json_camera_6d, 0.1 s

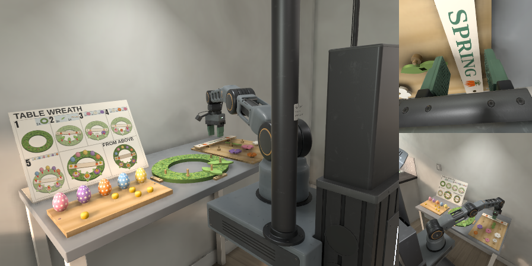R 84 3 1383, 6 98 20, -68 -11 72, 53. Base. Camera 347, -6 -98 -21
{"arm": {"position": [0.084, 0.003, 1.383], "rotation": [-0.726, 0.178, -0.664, -0.685, -0.108, 0.721], "gripper": 0.053}, "base": [0.000, 0.000, 0.000]}

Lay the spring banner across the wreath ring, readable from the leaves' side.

{"arm": {"position": [0.079, 0.007, 1.380], "rotation": [-0.727, 0.179, -0.663, -0.684, -0.109, 0.721], "gripper": 0.053}, "base": [0.000, 0.000, 0.000]}
